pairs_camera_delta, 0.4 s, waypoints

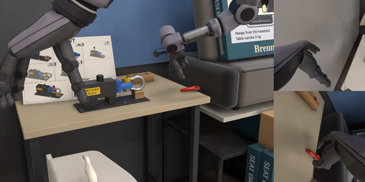R 213 -70 1397, 45 89 9, 5 -12 99, 26, tips 15 17 124, 23 73 125, 5 44 73, -11 40 66, -27 37 59. L -145 8 479, 2 96 29, 100 0 -9, 96, tips 15 12 123, 26 -105 124, 5 -106 125, -16 -106 122, -40 -102 103. Base. Camera 421, -2 -96 -29

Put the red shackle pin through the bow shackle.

R: position x=+49 y=+5 z=+23 rotation rx=-2.8 ry=+5.4 rz=-7.2 grip=-26 thumb thumb_x=+1 thumb_y=+14 thumb_z=-3 index index_x=-1 index_y=-12 index_z=-3 middle middle_x=+0 middle_y=-1 middle_z=-1 ring ring_x=+0 ring_y=+0 ring_z=-1 little little_x=+0 little_y=+0 little_z=-1 | L: position x=+0 y=+0 z=+0 rotation rx=-0.1 ry=+0.0 rz=+0.0 | base forward=+0 left=+0 turn_left=+0.0
